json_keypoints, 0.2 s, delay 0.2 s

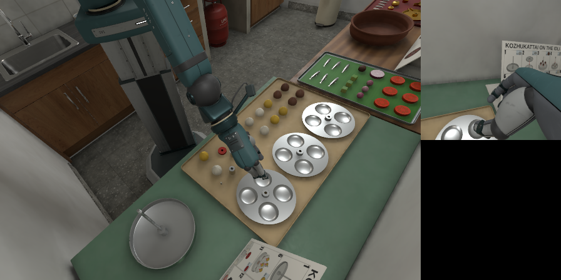R 678 326 219, 5 46 -88, 99 -12 0, 24, tips 15 20 124, 15 74 126, 6 44 75. Camera 931 201 705, -61 3 -79, 23 96 -14
{"arm": {"points": [671.4, 269.8, 324.8, 656.3, 328.1, 218.7, 699.6, 322.9, 218.6], "thumb": [15.2, 20.2, 124.5], "index": [15.3, 73.9, 125.5], "middle": [6.2, 43.5, 74.8]}}

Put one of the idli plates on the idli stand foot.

{"arm": {"points": [671.8, 269.4, 285.7, 656.5, 327.7, 179.6, 700.3, 322.4, 179.6], "thumb": [14.8, 19.4, 124.7], "index": [15.2, 74.1, 125.5], "middle": [6.2, 43.6, 74.9]}}
